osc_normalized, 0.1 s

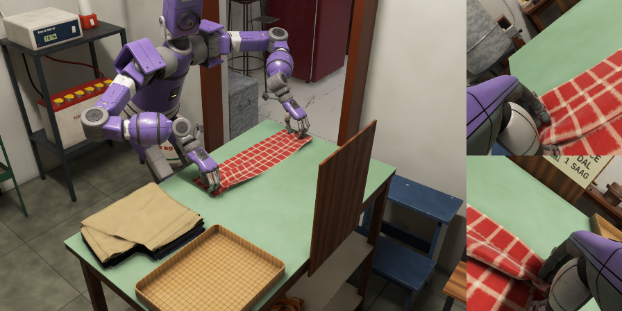R 508 -276 824, 4 0 -100, 100 -6 4, 35, tips 15 22 125, 20 72 126, 4 71 125, -13 72 122. L 533 213 823, 4 0 -100, -100 5 -4, 34, tips 15 -22 125, 21 -71 125, 4 -71 125, -13 -72 121. Base. Camera 1422 -1183 1766, -56 63 -54, 76 65 -2

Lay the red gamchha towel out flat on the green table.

[0.000, 0.000, 0.000, 0.000, 0.000, 0.000, 0.29, 0.000, 0.000, 0.000, 0.000, 0.000, 0.000, 0.000, 0.000, 0.000, 0.000, 0.000, 0.000, 0.000, 0.000, 0.000, 0.000, 0.000, 0.000, 0.28, 0.000, 0.000, 0.000, 0.000, 0.000, 0.000, 0.000, 0.000, 0.000, 0.000, 0.000, 0.000, 0.000, 0.000, 0.000]
